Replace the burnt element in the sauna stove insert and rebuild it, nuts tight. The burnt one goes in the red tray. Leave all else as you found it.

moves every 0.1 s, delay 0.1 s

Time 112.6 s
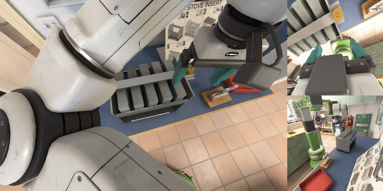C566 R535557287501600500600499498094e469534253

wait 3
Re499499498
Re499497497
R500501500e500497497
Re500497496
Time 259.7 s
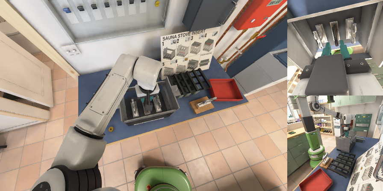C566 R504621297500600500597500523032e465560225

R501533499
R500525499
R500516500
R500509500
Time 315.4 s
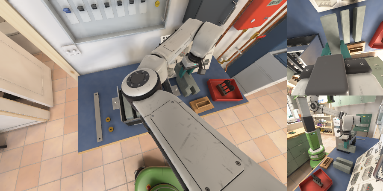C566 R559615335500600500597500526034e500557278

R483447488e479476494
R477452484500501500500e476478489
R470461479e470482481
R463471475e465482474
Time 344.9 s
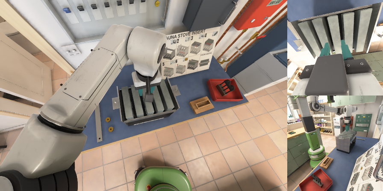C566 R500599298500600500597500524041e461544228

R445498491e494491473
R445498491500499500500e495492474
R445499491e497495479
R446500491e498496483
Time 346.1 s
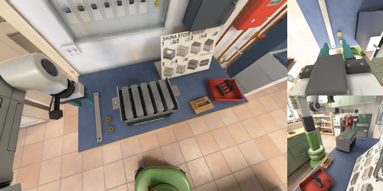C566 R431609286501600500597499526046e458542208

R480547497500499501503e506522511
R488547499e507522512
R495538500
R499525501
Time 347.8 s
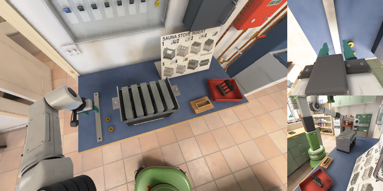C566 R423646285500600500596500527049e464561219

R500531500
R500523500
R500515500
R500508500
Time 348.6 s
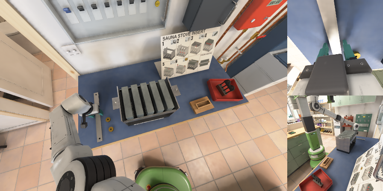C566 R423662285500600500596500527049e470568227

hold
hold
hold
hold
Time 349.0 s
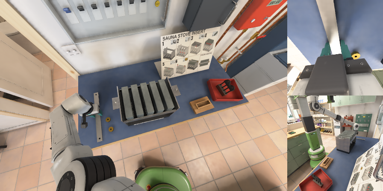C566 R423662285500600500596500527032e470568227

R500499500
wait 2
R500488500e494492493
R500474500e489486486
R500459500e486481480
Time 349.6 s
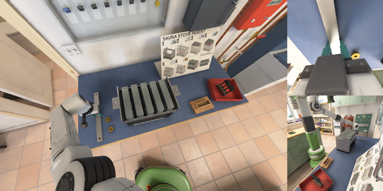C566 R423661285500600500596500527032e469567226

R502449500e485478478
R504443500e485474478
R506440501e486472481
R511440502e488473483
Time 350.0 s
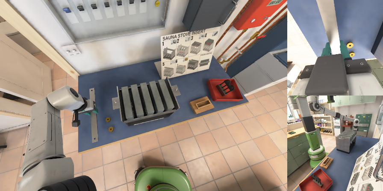C566 R424642285500600500596500527032e463559217

R516441502e490473483
R522444503500499500500e492474485
R527447504500495500500e493476490
R535453506500486500500e495480492
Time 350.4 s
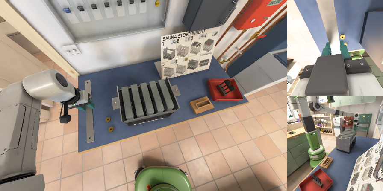C566 R431618286500600500596500528032e459548210

R540460506501476500500e497487494
R546469506501471500500e499494496
R550476507500469499500e499496502
R553485508500468499500e500500507
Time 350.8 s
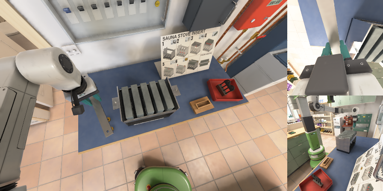C566 R447602288499600500582500557032e458542207

R554491508500468500500e502507512
R555495508500469500500e503510514
R555497508501469500500e503509516
R555498508501468499500e505511521
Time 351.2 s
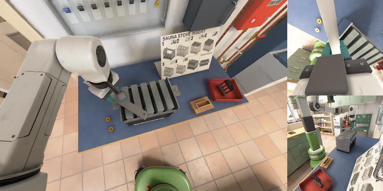C566 R470599292499600500546501589032e458544211

R554499508500469499500e506513524
R552500508500471500500e507513526
R547501507501473500500e508512525
R535503505501479499500e505503519
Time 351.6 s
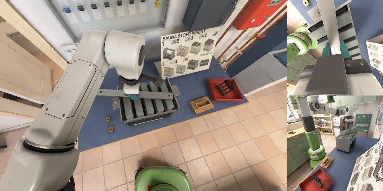C566 R493599295499600500499500600032e461550221

R522504503500487499500e501494513
R510501501500494500500e500493507
R503498500500498500500e500497502
Re499498500
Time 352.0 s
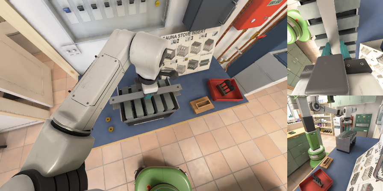C566 R504602297500600500477500597032e462550227

R500498500
hold
hold
R500500500
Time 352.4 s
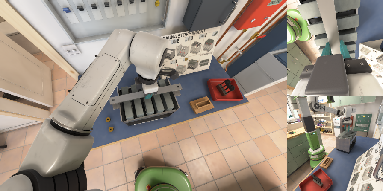C566 R504601297500600500477500597032e462550227

R500502500
R500503499
R500503499
R500504500
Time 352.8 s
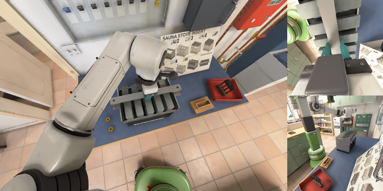C566 R504603297500600500477500597032e462551227

R500504500
R500503500
R500502500
R500503500
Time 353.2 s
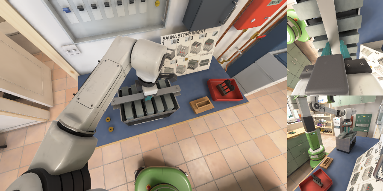C566 R504606297500600500477500597032e462552226

R500503499
R500503499
R500503500
R500502500
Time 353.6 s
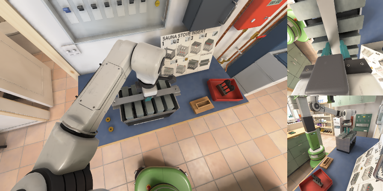C566 R504608297500600500477500597032e463553226

R500500500
hold
hold
R500498500500500500500
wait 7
R500500500500500500516
hold
hold
hold
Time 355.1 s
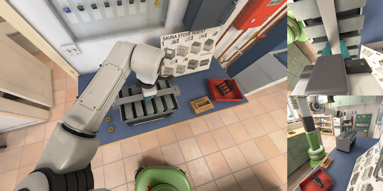C566 R504609297501600500477500597032e463554226

hold
hold
R500497499
R500488499500500501500
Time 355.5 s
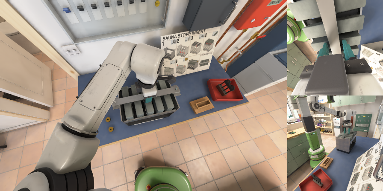C566 R504609297501600500477500597048e463554226

R497480499500501501500
R486478495500504500500
R471481490500507500500
R458488486500509500500e490485469
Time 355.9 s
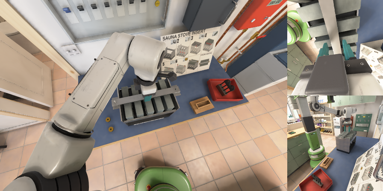C566 R501602296500600500479500598048e462551225

R451494484500511500500e492487466
R447497483500512500500e494490465
R447498483500512500497e496490469
R447499483500512500500
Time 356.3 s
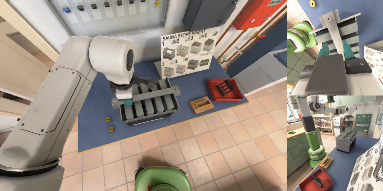C566 R481598290500600500495500600048e458545211

R447502483499512500500
R450512484499512500500
R455522486500512500500
R464535488500512501500e503510490
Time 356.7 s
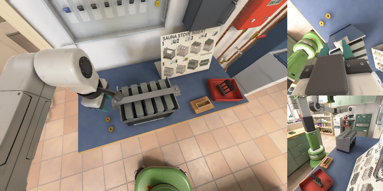C566 R459600282501600500513500599045e458543200

R472545491500512501500e504514495
R480550494500512500500e506521498
R486553495500512500497e507524501
R491555497501512501500e508525504
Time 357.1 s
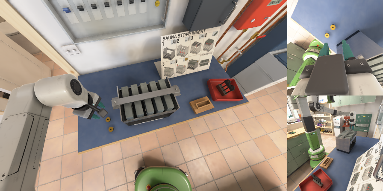C566 R446618278501600500530500595045e460550198

R493554498501512501500e508523506
R496551499500511501500
R498546500500510500500
R500534500500508500500
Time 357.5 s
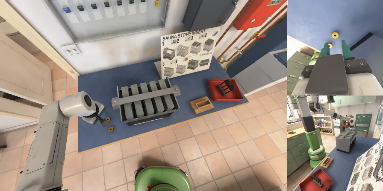C566 R442642277500600500547500588042e463560201

R500522499500505500500
R500510500
hold
hold
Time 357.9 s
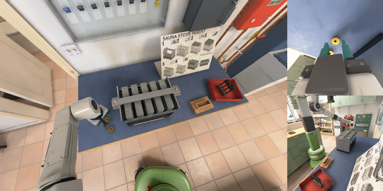C566 R442653277501600500554500584042e466566203

hold
hold
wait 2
R500509500
R500517500
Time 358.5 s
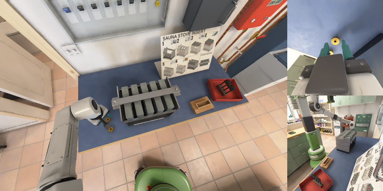C566 R442653277500600500554500584042e466566203

R501519500
R500515500
R500510500
R500506500
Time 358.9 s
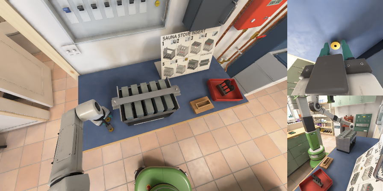C566 R442660277501600500554500584042e468570205

R500503500
R500501500
hold
R500500500500500500478
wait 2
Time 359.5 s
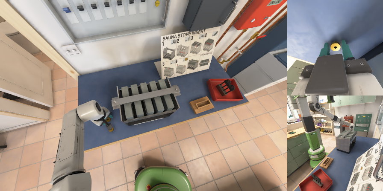C566 R442662277500600500554500584042e468570206

hold
hold
hold
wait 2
R500489500500500501490e496492496
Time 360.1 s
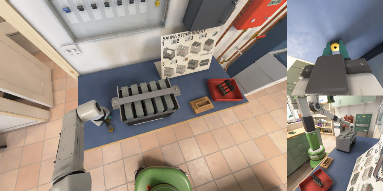C566 R442662277500600500554500584027e468570206

R501478500501499501500e493487492
R501468500501495500500e491483490
R501461500500490499500e492483490
R501454500499486499500e492482490
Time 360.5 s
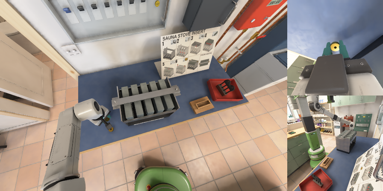C566 R442654277499600501551500586027e466566203

R503450501500484500500e491480491
R504448502500484500500e491478492
R506448502500485500500e492478494
R508449503500485500500e493478497
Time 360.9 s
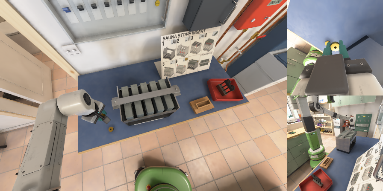C566 R443633277500600501531500595027e462557199

R511450504500484499500e493478500
R514451507500484499500
R519454509500484500500
R526459512500484500500
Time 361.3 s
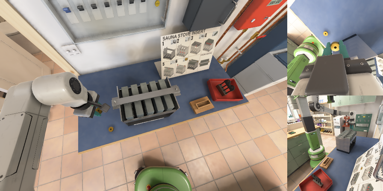C566 R448611279500600501508499600027e459548198

R533467515500485500500
R536481516500486500500e498494518
R534495515500487500500e500500519
R522507510500491499500e501505511
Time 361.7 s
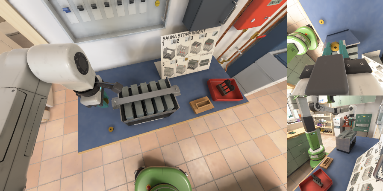C566 R461597285499600500485499599027e458543203

R509513505500495499500e502508505
R502509501
R501503500
hold
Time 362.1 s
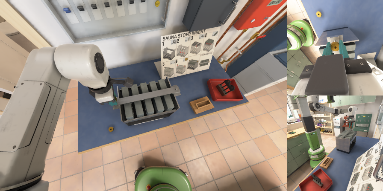C566 R467601288500600500476500597027e458546207

hold
hold
R500502500
R500504500
R500505500
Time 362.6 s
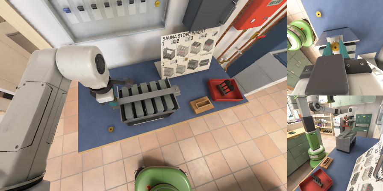C566 R467602288500600500476500597027e459546207

R500505499
R500505499
R500506500
R500505500
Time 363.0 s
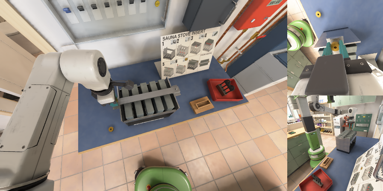C566 R467604288500600500476500597027e459548206

hold
hold
R501501500500515500500
R501501500500533500500
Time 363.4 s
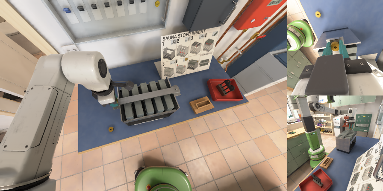C566 R467605288500600500478500598027e459549206

R501501500500546500500e497490500
R501500500500554500500
R501500500500559500500
R501500499499560500500e498489501
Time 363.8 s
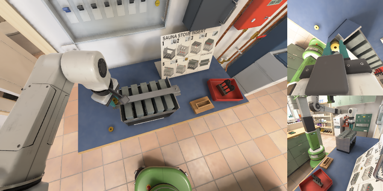C566 R467605288500600500547500588027e458545206

R500500499499559500500
R500500499499558500500e498489501
R500500499499558500500
R500500499499559500500e498490501
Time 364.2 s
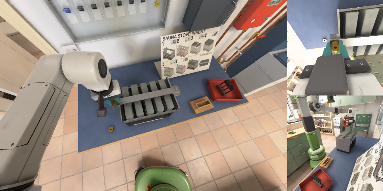C566 R467605289500600501598500520027e457541207

R500500499499559501500
R500500499499559501500e499492502
R500500499499559501500
R499500499499559501500e499491503
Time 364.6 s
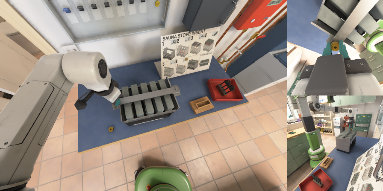C566 R467605289500600501578500437027e457538207

R499500499499559501500
R499499499499558501500e499492502
R499499499499558500500
R499499500500559500500e499492502
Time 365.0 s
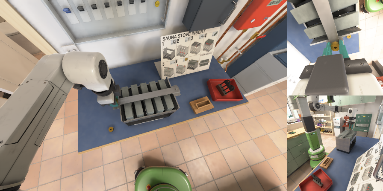C566 R467605288500600500502500400027e456535207

R499499500500559501500
R499499500500557501500
R499499500500549500500e500495503
R499499500499539501510
